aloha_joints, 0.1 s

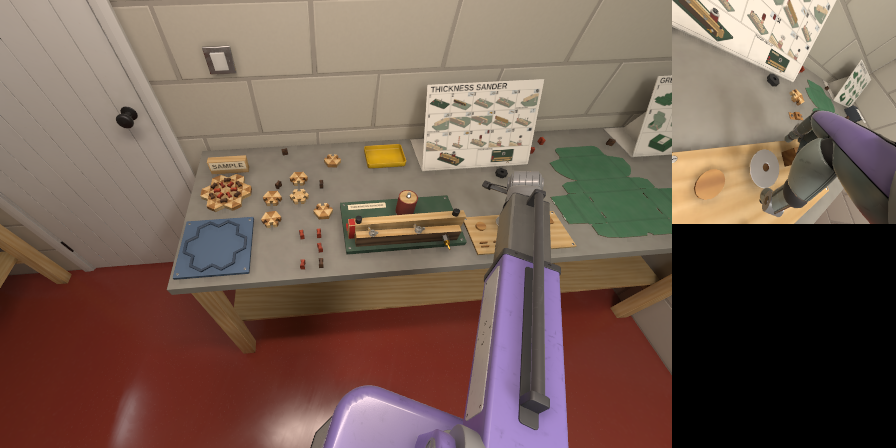R joints 6 83 172 -19 -50 20, 794 -115 71, -5 -12 -99, 94 -34 -1, 46, tips 15 3 122, 15 92 122, 6 36 86, -8 32 79, -18 32 70. Torso joints 696. Base. Camera 27 195 828, 57 20 -80, 33 -94 0
[0.103, 1.445, 0.172, -0.334, -0.866, 0.346, 0.49, 0.015, 0.003, 0.122, 0.015, 0.092, 0.122, 0.006, 0.036, 0.086, -0.008, 0.032, 0.079, -0.018, 0.032, 0.070, 0.696, 0.000, 0.000, 0.000]

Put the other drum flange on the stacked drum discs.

[0.112, 1.414, 0.177, -0.347, -0.832, 0.350, 0.49, 0.015, 0.003, 0.122, 0.015, 0.092, 0.122, 0.006, 0.036, 0.086, -0.008, 0.032, 0.078, -0.018, 0.033, 0.071, 0.696, 0.000, 0.000, 0.000]
